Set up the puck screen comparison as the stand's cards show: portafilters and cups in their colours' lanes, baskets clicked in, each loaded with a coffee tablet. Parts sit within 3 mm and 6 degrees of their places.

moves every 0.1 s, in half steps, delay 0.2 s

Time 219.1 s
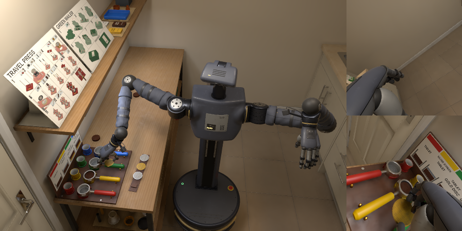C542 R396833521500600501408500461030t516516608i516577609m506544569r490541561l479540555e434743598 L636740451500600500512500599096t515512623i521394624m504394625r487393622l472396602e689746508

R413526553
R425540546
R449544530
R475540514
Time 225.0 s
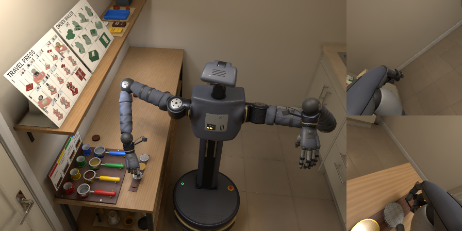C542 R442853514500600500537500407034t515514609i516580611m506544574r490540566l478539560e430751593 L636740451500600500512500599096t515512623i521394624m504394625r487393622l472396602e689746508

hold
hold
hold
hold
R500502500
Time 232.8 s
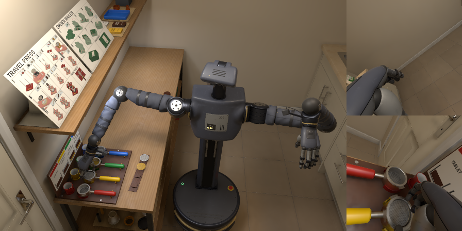C542 R371847509500600500440500420037t514512615i515583616m506544571r491541563l478539557e424749577 L636740451500600500512500599096t515512623i521394624m504394625r487393622l472396602e689746508

R501476502i500499499m500500501r500500502l500500501
R502468499m500500502l500500502
R500468500t500500499
R500472500m500500502r500500502
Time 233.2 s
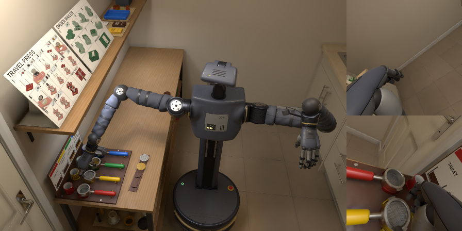C542 R371843509500600501440500420038t515511615i515583615m506544572r491541564l478539558e425747579 L636740451500600500512500599096t515512623i521394624m504394625r487393622l472396602e689746508

R500482500
R500490500
Rl501500501
hold
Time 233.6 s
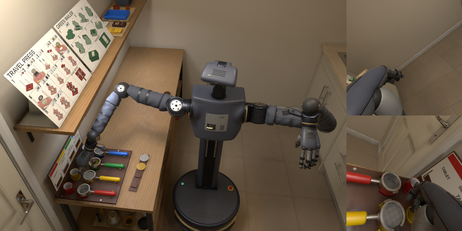C542 R371839509500600501440500420037t515511614i515583615m506544574r491541566l478539559e425745580 L636740451500600500512500599096t515512623i521394624m504394625r487393622l472396602e689746508

Rt500499500
R502492499500498500500t500502498
R502478499500492500500t501505500i501495500m500500499r499500499l500500499
R517470500500484500500t500502497i500498495m500499500r499500500l500499500
R542472503500474500500t500503500i500497499r500500499l500500499
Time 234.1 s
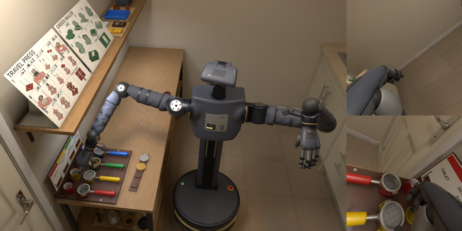C542 R371836509500600501442500419035t515513613i515582615m506544574r490541566l479539560e426745582 L636740451500600500512500599096t515512623i521394624m504394625r487393622l472396602e689746508

R561482509500466500500t501507499i501493499m500500497r500500497l500500498
R570492516499462498500t501500500i500499500m500501500r500499500l500501500
R572498520499462498500t501504499i501495498m500500499r500500499l500500499
R571500522500462500500t500507498i501493496m500500497r500500497l500500498
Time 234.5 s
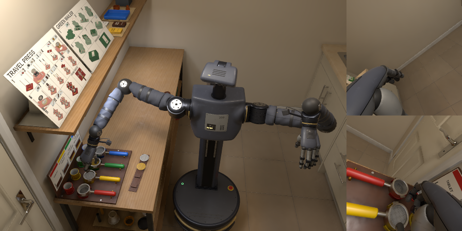C542 R383832511500600500462500407027t516518612i516575613m506544572r490540564l479539558e429745590 L636740451500600500512500599096t515512623i521394624m504394625r487393622l472396602e689746508

R569502523500462500500t499496498i499504499m500500501r500500501l500500501
R568500521499462498500
R568500521501460497500i499508500r500500502l500500502
R568500521502460499500r500500501
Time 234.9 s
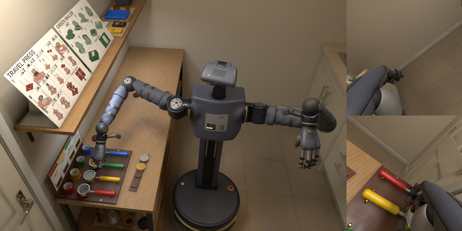C542 R398832516499600500490500401029t515516610i515577611m506544573r490540565l478539559e434747600 L636740451500600500512500599096t515512623i521394624m504394625r487393622l472396602e689746508

R567500524500462500500
R567500524499462498500
R569500523499462498500
R571502522500462500500
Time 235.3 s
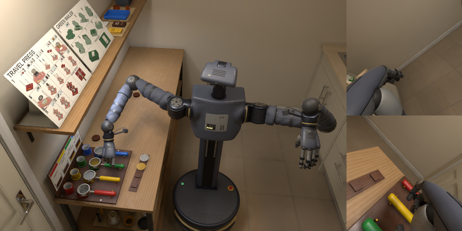C542 R415832521500600500523500403034t515513609i515580610m506544574r490540566l478539559e439750607 L636740451500600500512500599096t515512623i521394624m504394625r487393622l472396602e689746508

R573506523502462499500
R576512525501462497500
R576526526501468497500
R581544527500480500500
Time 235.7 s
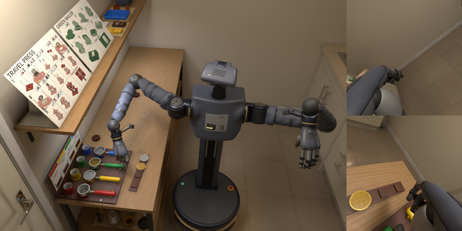C542 R429834526500600500546500411034t515513609i515580610m506544574r490540566l478539559e442751611 L636740451500600500512500599096t515512623i521394624m504394625r487393622l472396602e689746508

R573562523500492500500
R555578520
R533578513
R515562505
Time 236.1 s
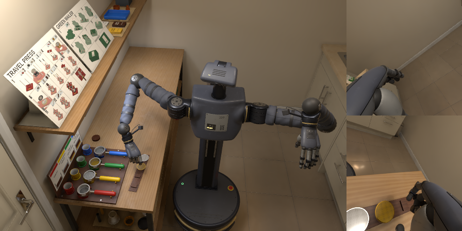C542 R444847531500600500554500416034t515513609i515580610m506544574r490540566l478539559e443752611 L636740451500600500512500599096t515512623i521394624m504394625r487393622l472396602e689746508

R504538500
R500516500
hold
hold
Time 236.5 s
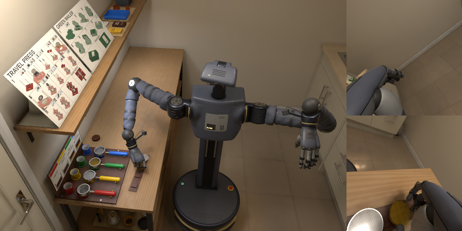C542 R446856531500600500554500416034t515513609i515580610m506544574r490540566l478539559e440756609 L636740451500600500512500599096t515512623i521394624m504394625r487393622l472396602e689746508

hold
R500502500
R502504499
R502508499
R500512500
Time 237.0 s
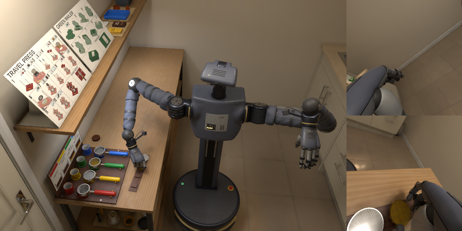C542 R446856531500600500554500416034t515513609i515580610m506544574r490540566l478539559e440757608 L636740451500600500512500599096t515512623i521394624m504394625r487393622l472396602e689746508

R500514500
R500512500
hold
R500502500
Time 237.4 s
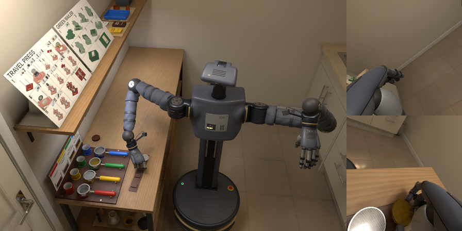C542 R446859531500600500554500416034t515513609i515580610m506544574r490540566l478539559e439758608 L636740451500600500512500599096t515512623i521394624m504394625r487393622l472396602e689746508

hold
Ri500500501
Rt500502500i500498500
Rt501505500i501495499m500500499r500501499l501500499
Rm500500497r500500497l501500498
Rl501500497
Rm500500497r500500497
Rm500500497l500501498
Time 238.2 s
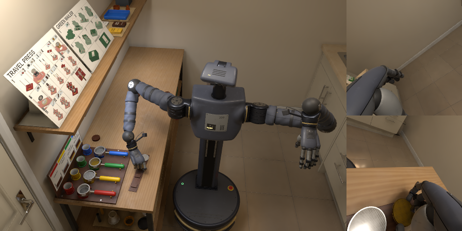C542 R446859531500600500554500416032t515514610i516579610m506544572r490540564l479539557e439758607 L636740451500600500512500599096t515512623i521394624m504394625r487393622l472396602e689746508

Rt500504499r500501498
hold
hold
hold
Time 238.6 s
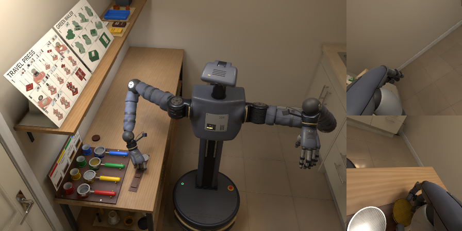C542 R446859531500600500554500416032t515515609i516578609m506544569r490541561l479540555e439758608 L636740451500600500512500599096t515512623i521394624m504394625r487393622l472396602e689746508

R501500502
Ri500497499
R500496500t501503499m500500499r500501499l500500499
R500492500t501504499i501496498
R500490500t501505499i501495498m500500498r500501498l500500498
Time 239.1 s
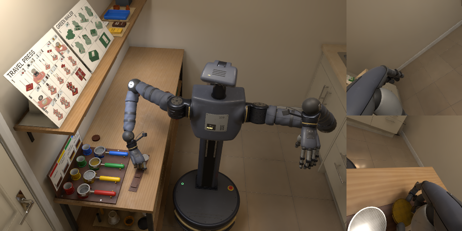C542 R446859531500600501554501416030t515516609i516577609m506544568r490541561l479540555e439758608 L636740451500600500512500599096t515512623i521394624m504394625r487393622l472396602e689746508

R499490498
R499490498t500507499i500494498m500500497r499501498l500501498
R500492500i501493498r499501498
hold
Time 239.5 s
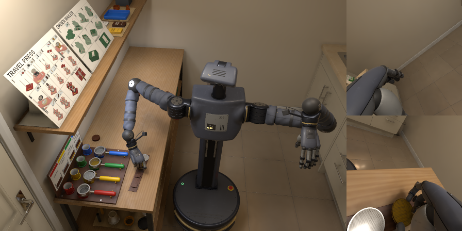C542 R446857531500600500554500416030t516516609i516577608m506544566r490542559l478541553e440757608 L636740451500600500512500599096t515512623i521394624m504394625r487393622l472396602e689746508

Rt500508498m500501498r500501498l500500499
hold
R500498500
R498482501500504500500
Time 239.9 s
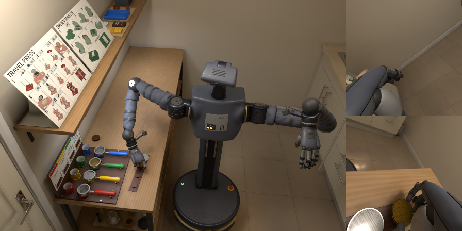C542 R446856531500600500554500416030t515516609i516577608m506545564r490543557l478541552e440756609 L636740451500600500512500599096t515512623i521394624m504394625r487393622l472396602e689746508

R493462503500510500500
R472442511500520500500
R452434520500530500500
R432444528500536500500
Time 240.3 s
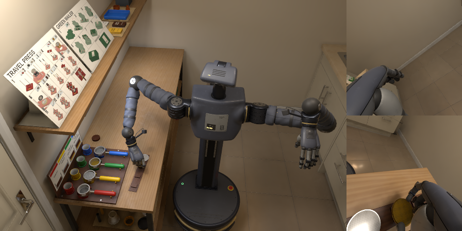C542 R444849532500600500547500412030t515516609i516577608m506545563r490543556l478541552e444752613 L636740451500600500512500599096t515512623i521394624m504394625r487393622l472396602e689746508

R416462532500538500500
R408478535500538500500
R408488535500538500500
R410496534500538500500
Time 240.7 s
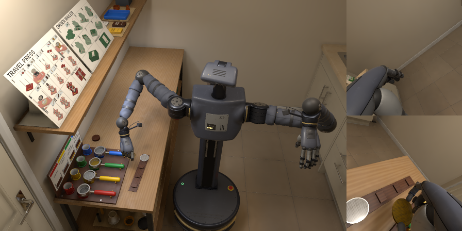C542 R427839539500600500521500402030t515516609i516577608m506545563r490543556l478541552e452749619 L636740451500600500512500599096t515512623i521394624m504394625r487393622l472396602e689746508

R410498534500538500500
R410500534501538502500
R410500534501538502500
R408500535501538502500
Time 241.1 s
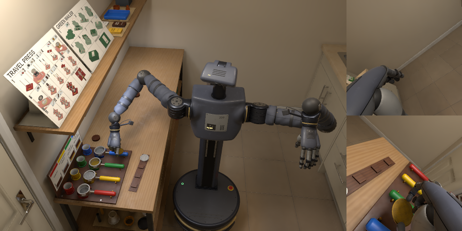C542 R407839547500600500492500400030t515516609i516577608m506545563r490543556l478541552e453751620 L636740451500600500512500599096t515512623i521394624m504394625r487393622l472396602e689746508

R407502536501538502500
R407506538500536500500
R413514535500532500500e478512481
R435522525501522502500
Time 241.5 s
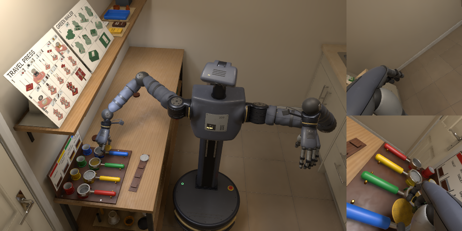C542 R387839555501600500465500406030t515516609i516577608m506545563r490543556l478541552e449753618 L636740451500600500512500599096t515512623i521394624m504394625r487393622l472396602e689746508

R463526514501512502500
R485516506
R496504501
R500500500501500502500
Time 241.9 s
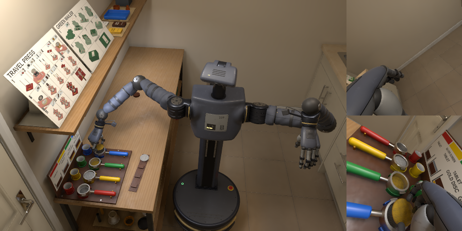C542 R377844559501600500454500411030t515516609i516577608m506545563r490543556l478541552e446757615 L636740451500600500512500599096t515512623i521394624m504394625r487393622l472396602e689746508

hold
hold
R501508502
R501514502
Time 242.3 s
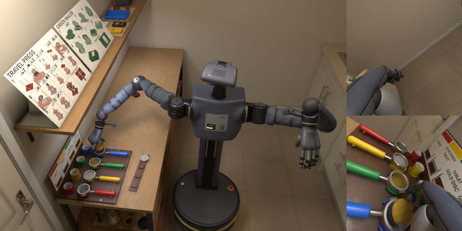C542 R377844559500600500454500411030t515516609i516577608m506545563r490543556l478541552e446757615 L636740451500600500512500599096t515512623i521394624m504394625r487393622l472396602e689746508

R500516500
R500514500
R500512500
R500512500
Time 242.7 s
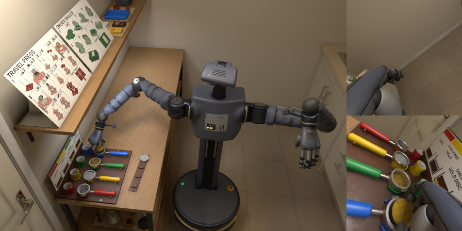C542 R377847559500600500455500411030t515516609i516577608m506545563r490543556l478541552e445759614 L636740451500600500512500599096t515512623i521394624m504394625r487393622l472396602e689746508

hold
hold
hold
Rt501506499i501494499
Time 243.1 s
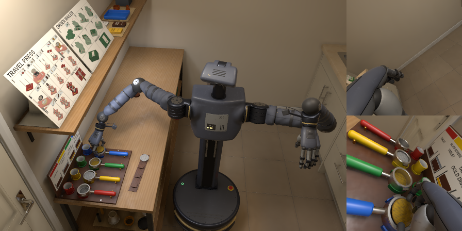C542 R377849559500600500455500411030t515516609i516577608m506545563r490543556l478541552e445760614 L636740451500600500512500599096t515512623i521394624m504394625r487393622l472396602e689745508

Rt501502502i500498502m500499504r500498503l501500501
Rt500496505i499504506m500501507r500496505l501498506
Rt500495504i499506506m500499510r500498505l500498504
Rt499494503i499506504l500499503
R501500502t499495502r500500502l500500502
R500500500t499495502i499505501r500500502
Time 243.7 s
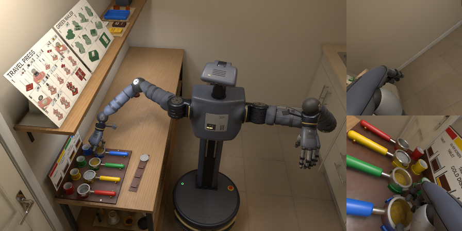C542 R377848559500600500454500411035t515512613i515580614m506544573r490540562l478539556e445760614 L636740451500600500512500599096t515512623i521394624m504394625r487393622l472396602e689745508

Ri499505501r500500502
R499498498t500499500i499505501r500500502l501500502
R499496498t501501499i500506501r500500502
R500492500i500503500r500500502
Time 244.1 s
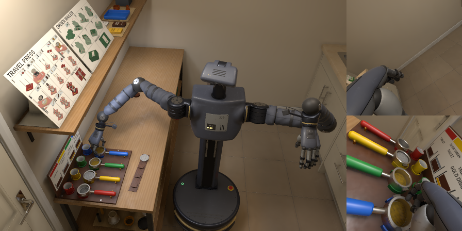C542 R377848559500600500455500411040t514509615i515583615m506544574r490540564l478539558e446760614 L636740451500600500512500599096t515512623i521394624m504394625r487393622l472396602e689746508

R500484500i500499499
R501476502i500497499
R501468502
R500468500
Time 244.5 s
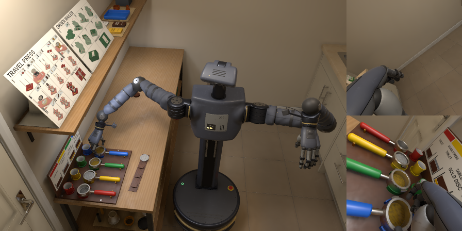C542 R377845559500600500454500411039t515510614i515584615m506544574r490540566l479539559e446758615 L636740451500600500512500599096t515512623i521394624m504394625r487393622l472396602e689746508

R499472498
R499482498
hold
R500498500
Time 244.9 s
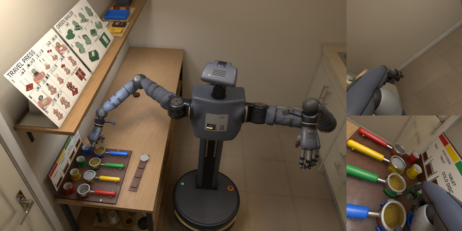C542 R377839559500600500454500411039t515510614i515583615m506544574r490540566l479539559e447754615 L636740451500600500512500599096t515512623i521394624m504394625r487393622l472396602e689745508

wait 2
Rt500500501i500501502m500500501
Rt500496505i501506506m499501512
Rt503488509i504515510m499511533
Rt500482508i505519507m499539547
Rt499484504i506514503m501559537
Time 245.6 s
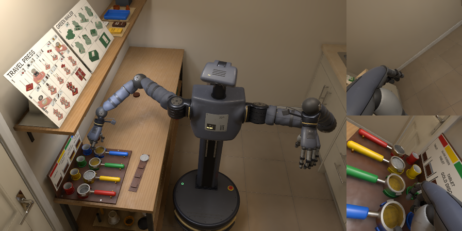C542 R377839559500600500455500411043t515508617i515588619m506543581r490540566l479539559e447754616 L636740451500600500512500599096t515512623i521394624m504394625r487393622l472396602e689745508

Rt500490501i504505500m501544519
Rt499495500i504502500m501529503
hold
Rm500507499
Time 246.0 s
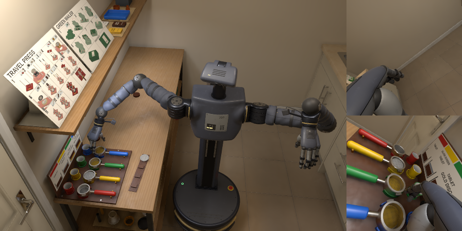C542 R377839559500600500454500411096t516488623i522605624m506600626r490540566l479539559e447754616 L636740451500600500512500599096t515512623i521394624m504394625r487393622l472396602e689745508

Rm500502499
hold
R505500507500504500500t500513501i500492501m500492499
R510500515500508500500t500517501i500488501m500488500
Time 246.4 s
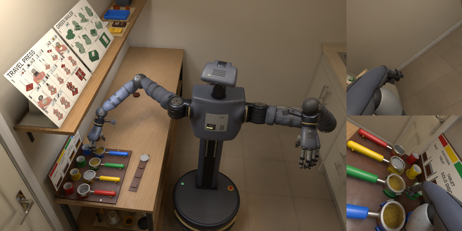C542 R377839559500600500454500411096t515488623i524606624m506606625r490540566l479539559e447754616 L636740451500600500512500599096t515512623i521394624m504394625r487393622l472396602e689746508

R520500529500518500500t500514501i500486501m500488500
R528500539500532500500i500495500m500494500e525452516
R529498547500542500500i500495500m500495500e522430507
R524498553500548500500t500503500i500500499m500499500
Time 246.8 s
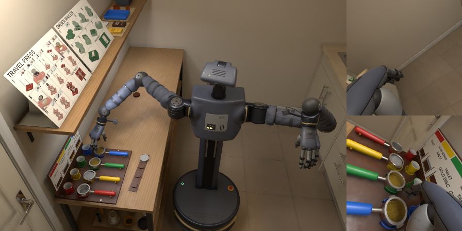C542 R381839564500600500442500418074t515504624i524592626m506594625r490540566l479539559e451748618 L636740451500600500512500599096t515512623i521394624m504394625r487393622l472396602e689745508

R511500556500552500500t500510500i500497500m500496500r500500499l500500499
R492502557500554500500t500503500m500498500r500500501l500499500
R473502553500552500500t500497500m500497500
R462502547500552500500r500500501l500500501
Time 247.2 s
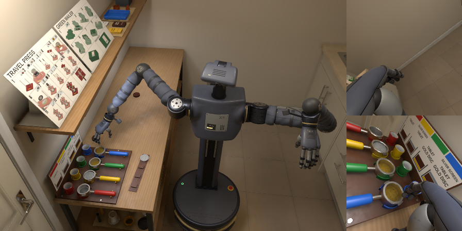C542 R383838576500600500416500446065t515510624i524589625m506590625r490540565l479539559e452733615 L636740451500600500512500599096t515512623i521394624m504394625r487393622l472396602e689745508

R458500542500552500500t500496500
R455500539502552499500e443468408
R452502536502552499500e440480399
R452506536500552500500e444494399
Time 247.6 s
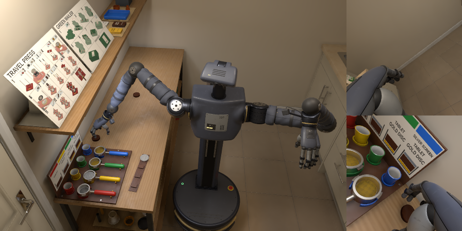C542 R373839587500600500401500487069t515505624i524589626m506589625r490540567l478539560e442725600 L636740451500600500512500599096t515512623i521394624m504394625r487393622l472396602e689746508

R451510534500550500500e449510406
R455516532500546500500e454524415
R465522526501536502500
R479526517501522502500
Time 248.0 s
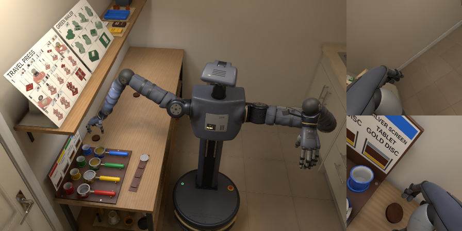C542 R364841593501600500402501519069t515505624i524589626m506589625r490540567l478539560e431726580 L636740451500600500512500599096t515512623i521394624m504394625r487393622l472396602e689745508

R488522509500510500500
hold
hold
hold
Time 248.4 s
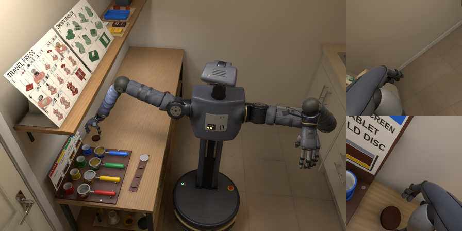C542 R361845596500600500404500530069t515505624i524589626m506589625r490540567l478539560e427732576 L636740451500600500512500599096t515512623i521394624m504394625r487393622l472396602e689745508

hold
R501518502e493514488
R501536502
R500548500
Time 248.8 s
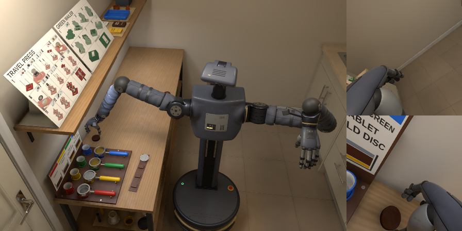C542 R361846596500600500404500529069t515505624i524589626m506589625r490540567l478539560e427733574 L636740451500600500512500599096t515512623i521394624m504394625r487393622l472396602e689745508

R497548499
R502540499e487538483
R502524499e491524482
R500510500
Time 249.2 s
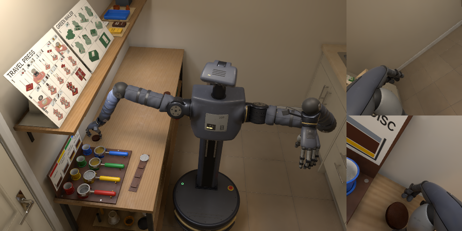C542 R361857596500600500404501529069t515505624i524589626m506589625r490540567l478539560e424742572 L636740451500600500512500599096t515512623i521394624m504394625r487393622l472396602e689745508

hold
R501500502
hold
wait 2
Rt500505500i500496500m500495500
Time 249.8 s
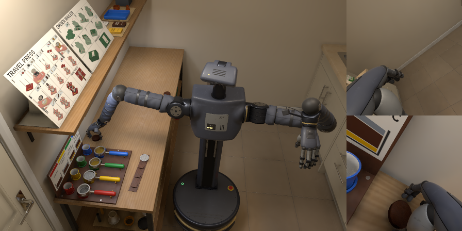C542 R361857596500600500404500529069t515505624i524589626m506589625r490540567l478539560e423743571 L636740451500600500512500599096t515512623i521394624m504394625r487393622l472396602e689745508

hold
Ri500496500m500495500
Rt500504500i500496500m500495500
Rt500504500i500495500m500495500
Rt500504500i500495500m500495500
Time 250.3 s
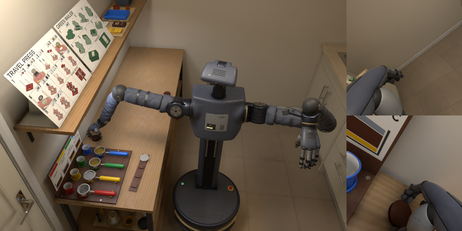C542 R361857596500600500404500529059t515510624i524584626m506583625r490540567l478539560e423743571 L636740451500600500512500599096t515512623i521394624m504394625r487393622l472396602e689745508

Rt500504500i500495500m500495500
Rt500499500i500495500m501500500
Rt500502500i500499500m500499500
Rt500508499i500499499m500498499r500500498l501500498
Rt501513499i499497500m500495499r500500497l501500497
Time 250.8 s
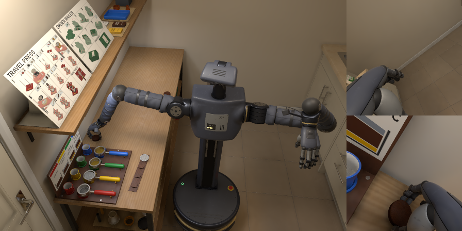C542 R361857596500600500404500529053t515511625i524579626m506579625r490540567l478539560e423743571 L636740451500600500512500599096t515512623i521394624m504394625r487393622l472396602e689745508

Ri499495500
R500494500t501512499i499493500m500493499r500500497l501500497
R500484500r500500497
R501466497l500500498
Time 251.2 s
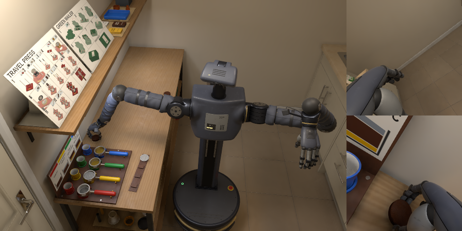C542 R361857596500600500404500529051t515513624i524580626m506579625r490540564l479539557e423743571 L636740451500600500512500599096t515512623i521394624m504394625r487393622l472396602e689745508

R505446492r500500497l500500498e509452484
R512432474
R522430446t500512499r500501497l500501498
R530440422e517434421
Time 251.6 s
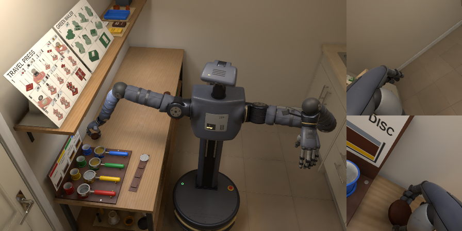C542 R362849595500600500404500529051t515513624i524579626m506578625r490540560l479539554e425733568 L636740451500600500512500599096t515512623i521394624m504394625r487393622l472396602e689746508

R535460407e514454398
R537478402500494500500r500501498l500501498e517472393
R539492401500486500500e519484399
R539498400499476498500e521494404
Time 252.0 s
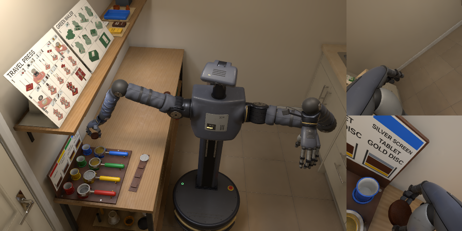C542 R368837577500600500404500529051t515513624i524579626m506578625r490541558l479540553e429722547 L636740451500600500512500599096t515512623i521394624m504394625r487393622l472396602e689746508

R536500398499470498500r499501499l500501499e522496419
R531500396499466498500e523492442
R525500396500464500500
R516500395498462501500
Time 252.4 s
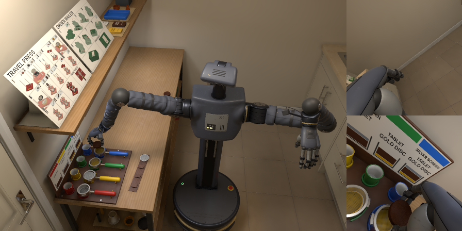C542 R377837552500600500400500507051t515513624i524579626m506578625r490542556l478542551e434721529 L636740451500600500512500599096t515512623i521394624m504394625r487393622l472396602e689745508

R507500396497462499500
R499498397499462498500
R493498398500464500500
R484498397500464500500
